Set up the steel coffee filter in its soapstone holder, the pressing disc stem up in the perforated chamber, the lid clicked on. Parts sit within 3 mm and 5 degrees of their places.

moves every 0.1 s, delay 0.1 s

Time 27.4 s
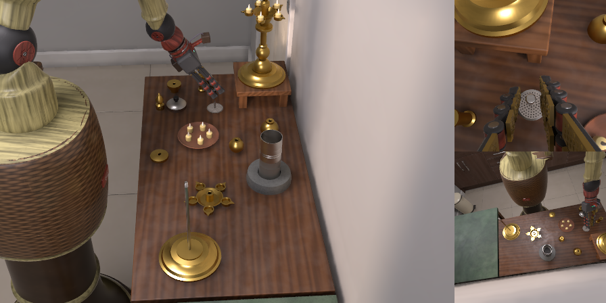C541 R493780641552584514524501403025e432625598

R499498498500500500475
hold
R499498499
hold
hold
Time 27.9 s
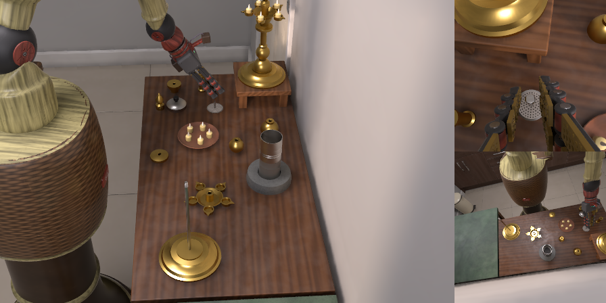C541 R493780641552584514524501403020e432625598

hold
hold
hold
hold
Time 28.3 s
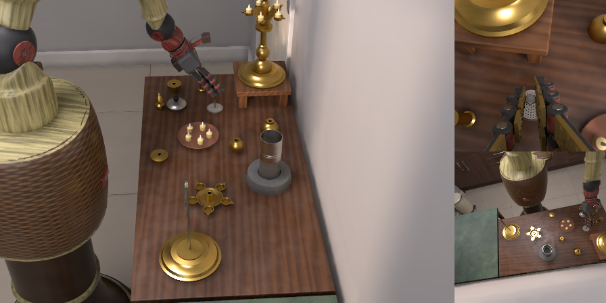C541 R493780641552584514524501403012e432625598

hold
R500487497
R501475494500501499500
R506463486500503499500
R511461475500506500500
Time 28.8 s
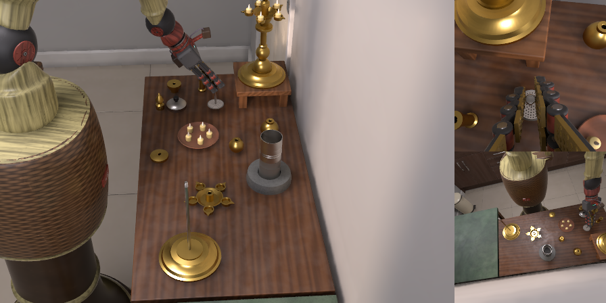C541 R494774640553584514523501403012e431621596

R516462465500508500500
R519467459500510500500
R520471456499511500500
R521474455499511500500
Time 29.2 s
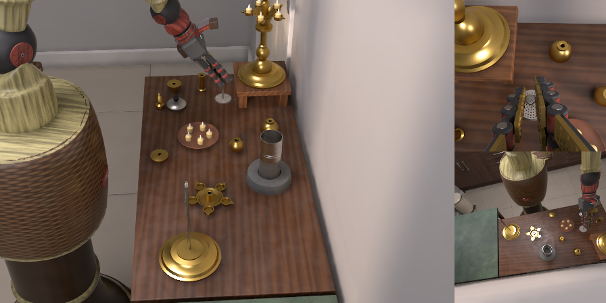C541 R500760626554584508512502401012e431608586

R521476454499511500500
R522477453499512500500
R522478452499512499500
R522478452499512499500
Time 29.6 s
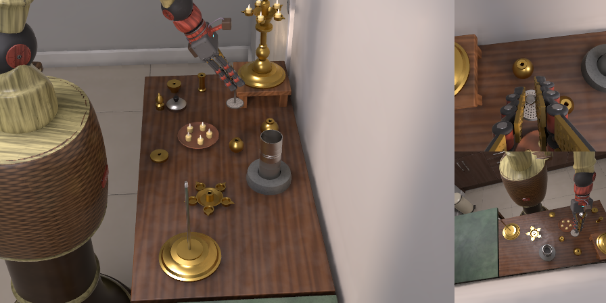C541 R510750608554584500497502400012e434600576

R521479452500512500500
R521479452500512500500
R522479452499511500500
R522480452499511499500
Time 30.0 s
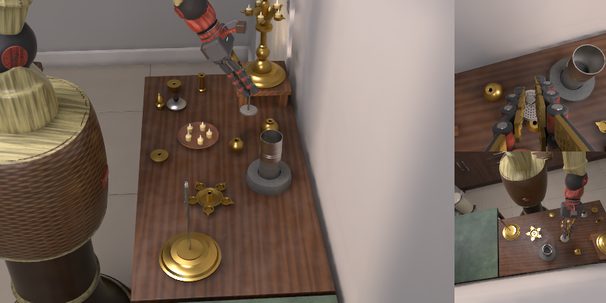C541 R519742588553584491481502402012e436594567

R522482453499510499500
R520484454499509500500
R518487460500507500500
R515493467500505500500
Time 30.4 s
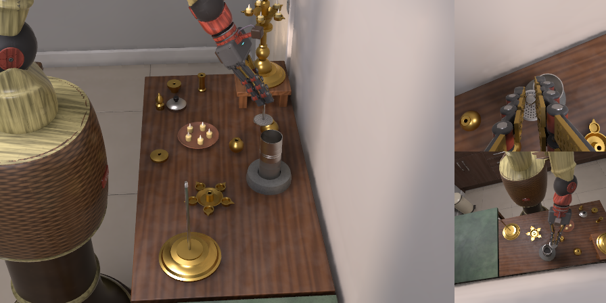C541 R528735570552584484468502405012e438590558

R510500478
R505505488
R501505495
R500501498500500499500
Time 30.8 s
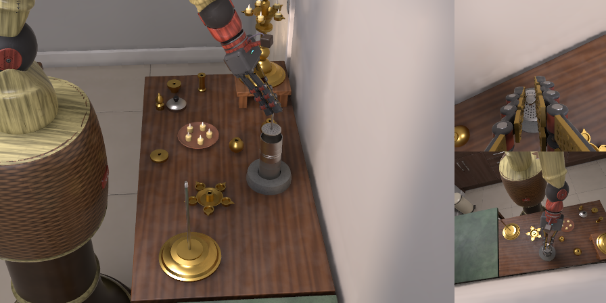C541 R532736562551584483466501406012e441590554

hold
R498499499
hold
hold
R499502499
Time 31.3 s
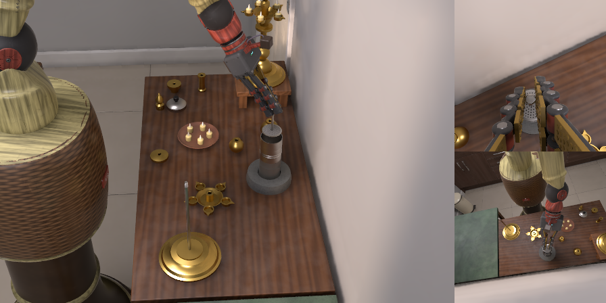C541 R532737561552584483465502406012e441591554

R499507499
R499512498
R499515499
R498517499
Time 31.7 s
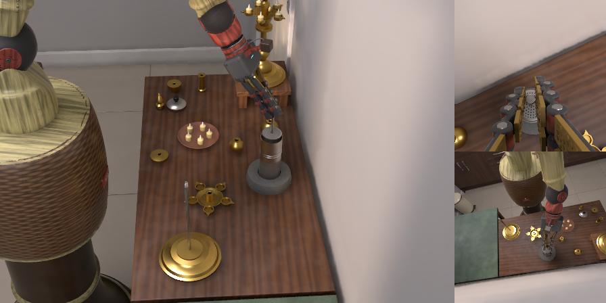C541 R532740561551584482465502406012e443593554

R498517499
R498517499
R499516499
R499516499
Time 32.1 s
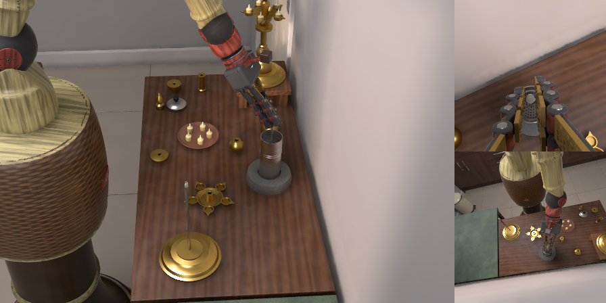C541 R532747561551584482465502406012e446598555

R499515499
R499514499
R499511499
R499509499
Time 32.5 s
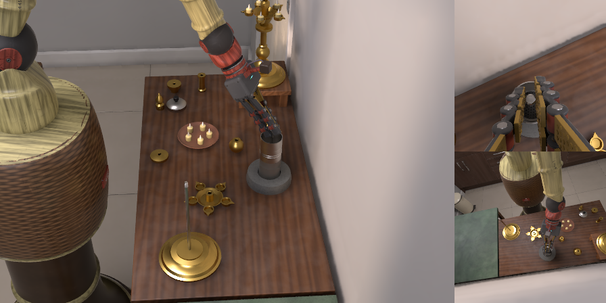C541 R532755561551584482465501406012e449604556

R498507499
R498505499
R499503499
hold
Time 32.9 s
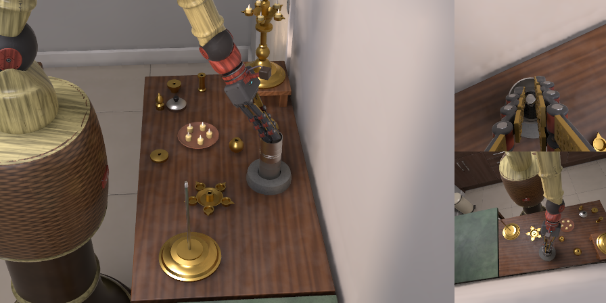C541 R532758561551584482465501406012e450607557

hold
hold
R499499499500500500510
R499499499500500500505
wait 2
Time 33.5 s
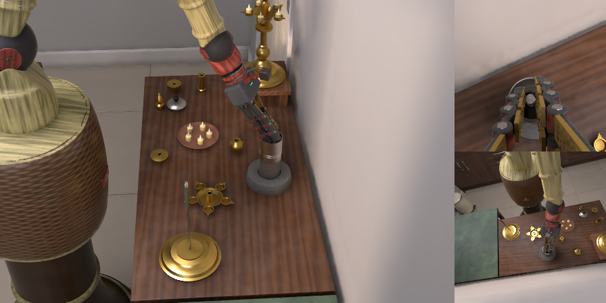C541 R532759561551584482465501406012e451607557

hold
R499498499
hold
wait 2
R498488499
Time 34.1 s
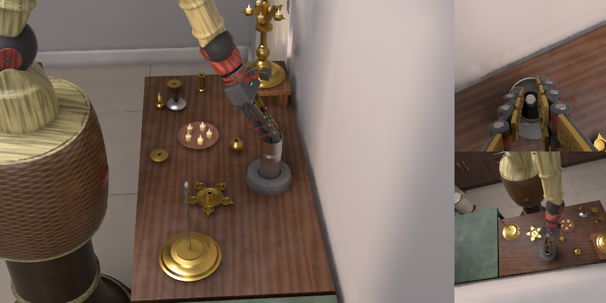C541 R532759561551584482465501406017e451607557

R497479500500500500539
R491475507500499500500
R482481516500497500500
R472489528500494500500e486490513
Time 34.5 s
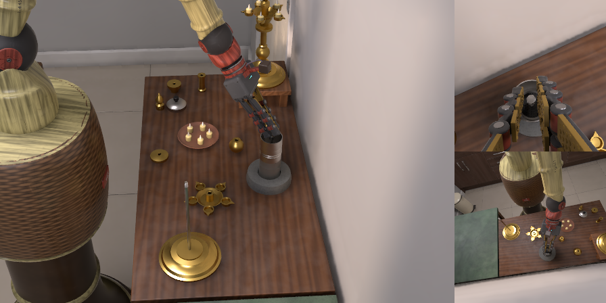C541 R530752563551584483466501406017e445601557

R464497535500492500500e484495517
R461503540500490500500e484498519
R460507540500488500500e483502519
R460508540500488501500
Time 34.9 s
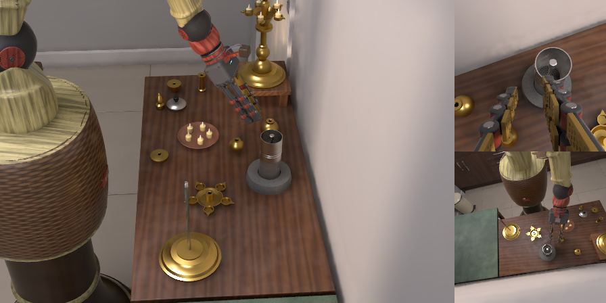C541 R518751576553584488476501403036e439599563

R460509540501487501500
R460509540501487501500
R459510540501487500500
R460510541500486500500
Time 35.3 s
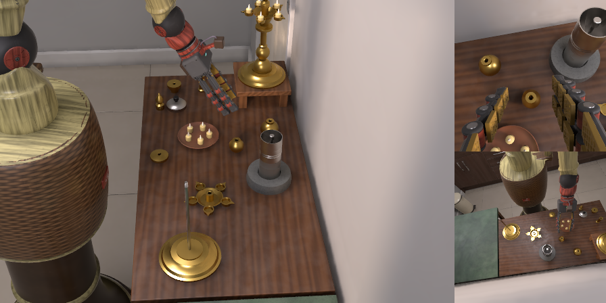C541 R502755593554584497493501400056e431600570

R460510541500486501500
R460510541501486501500
R460511541501487501500
R460511540501487501500
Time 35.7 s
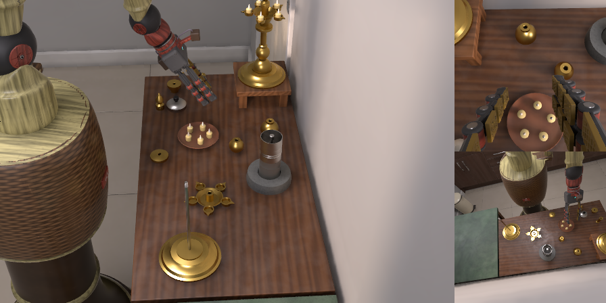C541 R484760613554584508514500401056e421604580

R461512541501487501500
R462514541501488501500
R464517540501489501500
R469521537501490501500
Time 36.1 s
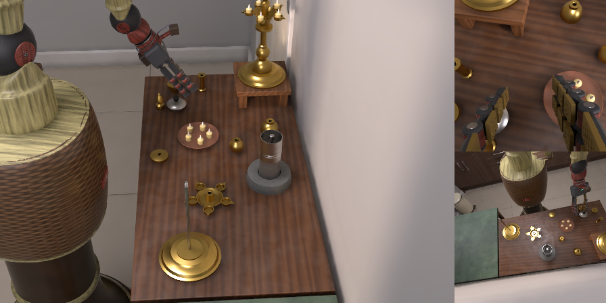C541 R470765627551584515529500404056e416608587

R475523532501491501500
R486523521
R496519511501497500500
R501512503
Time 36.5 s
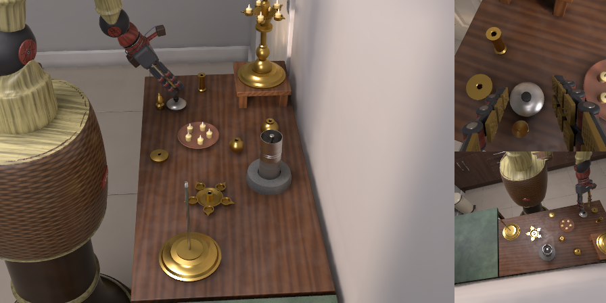C541 R460775641549585521539500408056e412616596

R501503501
hold
hold
hold
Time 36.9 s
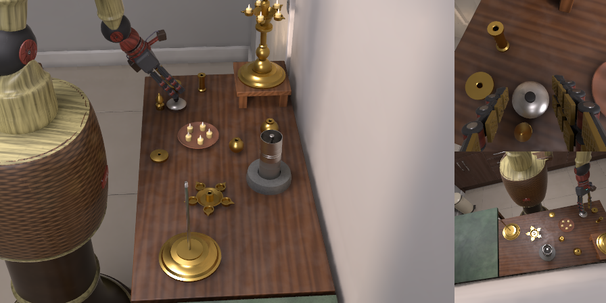C541 R460778642549584522540501408056e413620597

hold
hold
R500498500
hold
hold
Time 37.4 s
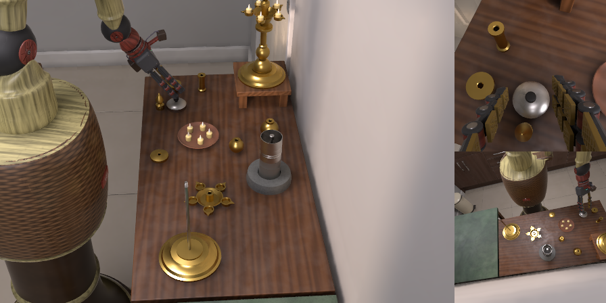C541 R460778642549584522540501408056e413620597

hold
R501506499500500500473
R503513500
R504518501
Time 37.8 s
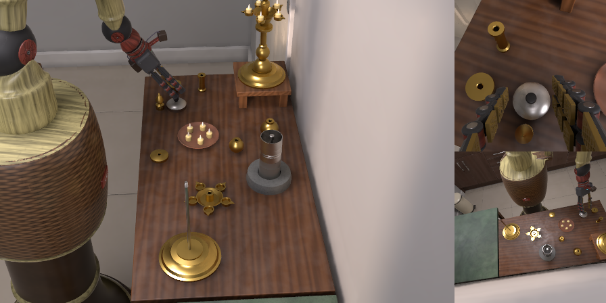C541 R461780642549585522540501408056e413621597

R503516502
R500514499
R499509498
R499503499
